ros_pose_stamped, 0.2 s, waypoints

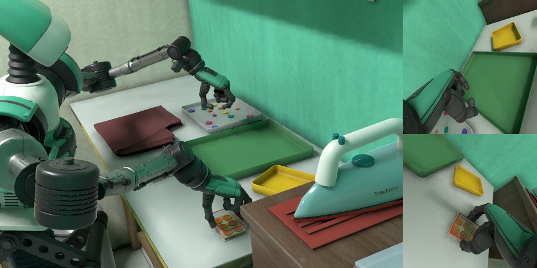R 489 -155 830, 2 -3 -100, 95 32 1, 55, tips 15 11 124, 23 81 125, 6 82 125, -10 43 56, -22 41 51. L 530 281 928, -1 1 -100, -95 32 1, 13, tips 17 -28 107, 17 -67 108, 6 -43 74, -10 -40 66, -21 -39 60. Base. Camera 421 -1155 1505, 3 91 -41, 99 -9 -11
right_pose: {position: {x: 0.4894, y: -0.1545, z: 0.8298}, orientation: {x: 0.585, y: 0.811, z: -0.006, w: 0.014}}
right_gripper: {position: 0.0551}
right_thumb: {thumb_x: 0.0150, thumb_y: 0.0113, thumb_z: 0.1244}
right_index: {index_x: 0.0234, index_y: 0.0812, index_z: 0.1251}
right_middle: {middle_x: 0.0064, middle_y: 0.0816, middle_z: 0.1251}
right_ring: {ring_x: -0.0099, ring_y: 0.0430, ring_z: 0.0559}
right_little: {little_x: -0.0218, little_y: 0.0410, little_z: 0.0512}
left_pose: {position: {x: 0.5300, y: 0.2811, z: 0.9278}, orientation: {x: 0.582, y: -0.813, z: -0.006, w: 0.001}}
left_gripper: {position: 0.0125}
left_thumb: {thumb_x: 0.0174, thumb_y: -0.0275, thumb_z: 0.1066}
left_index: {index_x: 0.0173, index_y: -0.0667, index_z: 0.1077}
left_middle: {middle_x: 0.0058, middle_y: -0.0435, middle_z: 0.0739}
left_ring: {ring_x: -0.0098, ring_y: -0.0404, ring_z: 0.0659}
left_little: {little_x: -0.0212, little_y: -0.0391, little_z: 0.0595}
base: {forward: 0.0000, left: 0.0000, turn_left: 0.000}

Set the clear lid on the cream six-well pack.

right_pose: {position: {x: 0.4879, y: -0.1537, z: 0.8352}, orientation: {x: 0.585, y: 0.811, z: -0.002, w: 0.035}}
right_gripper: {position: 0.0406}
right_thumb: {thumb_x: 0.0161, thumb_y: 0.0227, thumb_z: 0.1235}
right_index: {index_x: 0.0228, index_y: 0.0744, index_z: 0.1245}
right_middle: {middle_x: 0.0064, middle_y: 0.0759, middle_z: 0.1243}
right_ring: {ring_x: -0.0102, ring_y: 0.0424, ring_z: 0.0559}
right_little: {little_x: -0.0212, little_y: 0.0406, little_z: 0.0516}
left_pose: {position: {x: 0.5300, y: 0.2811, z: 0.9277}, orientation: {x: 0.582, y: -0.813, z: -0.006, w: 0.001}}
left_gripper: {position: 0.0126}
left_index: {index_x: 0.0170, index_y: -0.0666, index_z: 0.1077}
left_middle: {middle_x: 0.0057, middle_y: -0.0435, middle_z: 0.0741}
left_ring: {ring_x: -0.0099, ring_y: -0.0406, ring_z: 0.0665}
left_little: {little_x: -0.0210, little_y: -0.0396, little_z: 0.0589}
base: {forward: 0.0000, left: -0.0002, turn_left: 0.000}
